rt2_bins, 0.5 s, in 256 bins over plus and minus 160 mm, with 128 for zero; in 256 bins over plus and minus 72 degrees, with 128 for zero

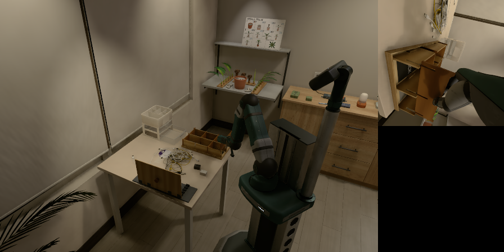R -99 -539 129, -71 -53 -46, 57 -82 6, 0, tips 15 39 124, 16 53 126, 7 45 63. Base. Camera 875 697 1151, -41 -76 -51, -88 48 0

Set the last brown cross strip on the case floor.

0 128 129 121 128 128 128 255 128 128 128 128 128 128 128 128 128 128 128 128
